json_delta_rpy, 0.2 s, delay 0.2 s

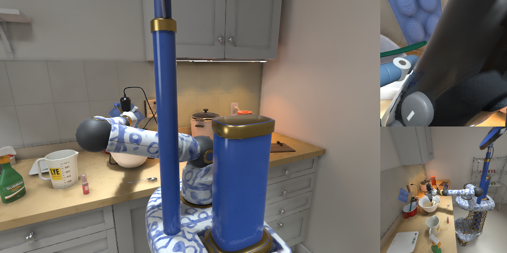R 604 158 258, 95 -30 -10, -30 -95 0, 65, tips 0 -38 143, 36 23 145, -36 22 144. Base. Camera -542 294 497, 89 -38 -25, -39 -92 -1

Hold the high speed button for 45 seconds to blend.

{"arm": {"position": {"x": -5.8, "y": -2.4, "z": -0.7}, "rotation": {"roll": -0.4, "pitch": -0.1, "yaw": -8.3}, "index": {"index_x": 0.1, "index_y": -0.5, "index_z": 0.9}}}
